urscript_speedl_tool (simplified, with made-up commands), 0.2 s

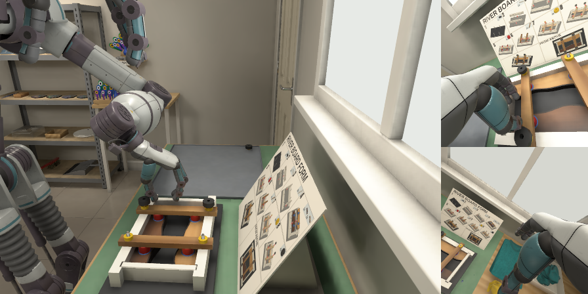R -180 28 424, 0 100 0, 100 0 -5, 119, tips 21 -14 152, 30 130 154, 6 130 155. L -165 452 789, -1 100 0, -95 -1 -30, 39, tips 19 -30 153, 34 -89 155, 9 -89 155. Base. Camera 561, 0 36 93, 100 1 0

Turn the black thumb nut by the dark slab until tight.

right: speedl(in_tool([0.000, 0.000, 0.000, 0.00, 0.00, 0.00]), a=5)
right: rq_move(0)
right: set_thumb([0.000, 0.000, 0.000])
right: set_index([0.000, 0.000, 0.000])
right: set_middle([0.000, 0.000, 0.000])
left: speedl(in_tool([0.057, 0.146, 0.002, 0.00, 0.00, 0.00]), a=5)
left: rq_move(170)
left: set_thumb([0.001, 0.005, -0.001])
left: set_index([0.000, 0.000, 0.000])
left: set_middle([0.000, 0.000, 0.000])
set_base([0.002, 0.001, 0.00])
